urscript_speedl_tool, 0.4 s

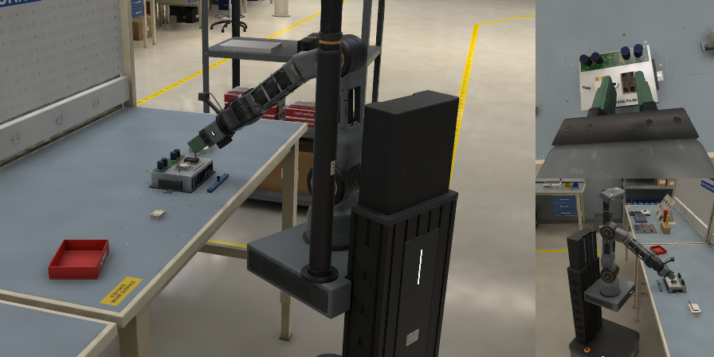R -192 595 1842, -76 60 25, 31 -1 95, 32. Base. Camera 700, 0 35 94, 100 -1 0

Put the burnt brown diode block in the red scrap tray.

speedl(in_tool([-0.044, 0.007, 0.069, 0.04, -0.17, 0.01]), a=5)
rq_move(169)
set_base([0.000, 0.000, 0.000])
